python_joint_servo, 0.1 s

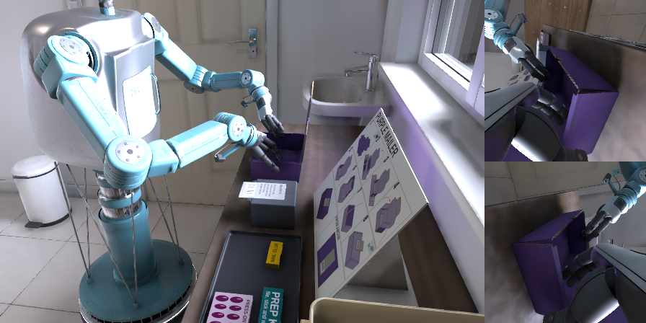R joints 54 33 -63 99 50 -41 -49, 563 -53 68, 64 4 -77, -4 100 2, 49, tips 15 15 124, 21 79 125, 4 79 125. L joints 32 38 -29 102 65 -51 -78, 556 183 66, 64 -3 -76, 0 100 -3, 50, tips 15 -14 124, 21 -79 125, 4 -79 125. Torso joints 265. Base. Camera 657 -1038 586, -17 87 -46, 98 18 -4
right.servo_j([0.949, 0.573, -1.104, 1.720, 0.872, -0.710, -0.851])
right.gripper.move(0.049)
right.move_thumb(0.015, 0.015, 0.124)
right.move_index(0.021, 0.079, 0.125)
right.move_middle(0.004, 0.079, 0.125)
left.servo_j([0.550, 0.671, -0.506, 1.779, 1.137, -0.896, -1.367])
left.gripper.move(0.050)
left.move_thumb(0.015, -0.014, 0.124)
left.move_index(0.021, -0.079, 0.125)
left.move_middle(0.004, -0.079, 0.125)
torso.move(0.265)
base.move(0.000, 0.000, 0.000)

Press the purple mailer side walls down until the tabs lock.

right.servo_j([0.948, 0.572, -1.103, 1.722, 0.869, -0.711, -0.848])
right.move_index(0.021, 0.080, 0.126)
left.servo_j([0.549, 0.671, -0.506, 1.784, 1.134, -0.897, -1.362])
left.move_index(0.021, -0.080, 0.125)
